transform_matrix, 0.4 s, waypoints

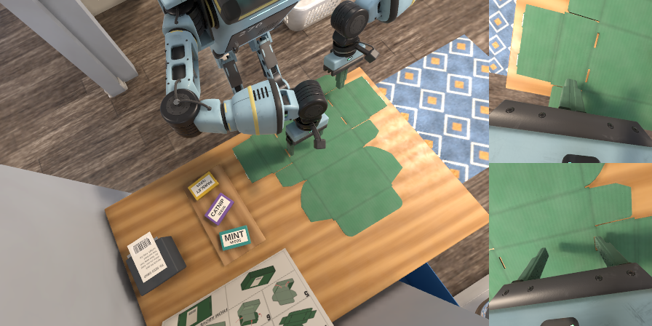R 558 -106 892, 21 0 -98, 0 -100 0, 90. L 441 110 903, 34 1 -94, 1 -100 0, 0. Base. Camera 704 -348 1581, -26 6 -96, 49 87 -8
right matrix: 0.977 0.001 0.215 0.558 0.001 -1.000 0.001 -0.106 0.215 -0.001 -0.977 0.892; gripper: 0.090
left matrix: 0.942 0.010 0.335 0.441 0.008 -1.000 0.007 0.110 0.335 -0.004 -0.942 0.903; gripper: 0.000
base: 0.000 0.000 0.000

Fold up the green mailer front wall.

right matrix: 0.978 0.001 0.210 0.556 0.001 -1.000 0.003 -0.086 0.210 -0.003 -0.978 0.860
left matrix: 0.943 0.007 0.332 0.358 0.007 -1.000 0.000 0.064 0.332 0.002 -0.943 0.893
base: 0.000 0.000 -0.001
